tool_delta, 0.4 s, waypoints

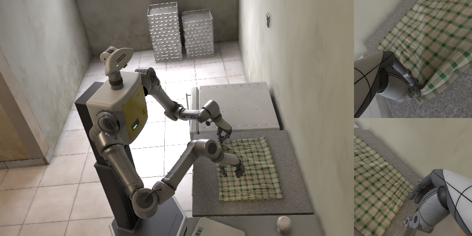R 125 1166 1021, 0 100 0, 99 0 13, 38, tips 14 24 134, 25 78 135, 6 78 135, -11 78 131. L 122 1335 1435, -23 97 6, -94 -24 24, 0, tips 17 -44 135, 27 -54 136, 5 -52 136, -11 -51 131. Camera 1367, -7 62 78, 99 11 0

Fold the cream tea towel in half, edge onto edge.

R500500500500500500501t500500500i500500500m500500500r500500500 L500499511524501500500t505465483i493519491m501509495r500500500
